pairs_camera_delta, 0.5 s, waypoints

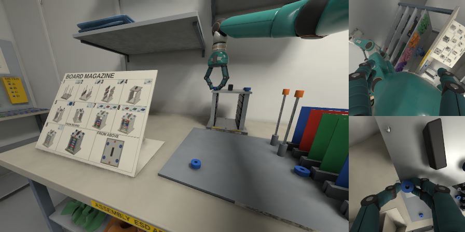R 197 -141 557, 0 96 28, 79 17 -59, 17, tips 0 -19 145, 12 16 146, -12 15 146. L -242 238 -309, 21 34 92, -25 -89 39, 126, tips 0 75 145, 12 -74 147, -12 -74 147. Base. Head -46 16. Camera 228, 0 -96 -28

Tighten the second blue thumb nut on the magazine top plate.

R: position x=+1 y=-3 z=+0 rotation rx=+0.4 ry=-26.0 rz=-7.5 grip=+11 thumb thumb_x=+0 thumb_y=-6 thumb_z=+0 index index_x=+0 index_y=+6 index_z=+0 middle middle_x=+0 middle_y=+6 middle_z=+0 | L: position x=+0 y=+0 z=+0 | base forward=+0 left=+0 turn_left=+0.0
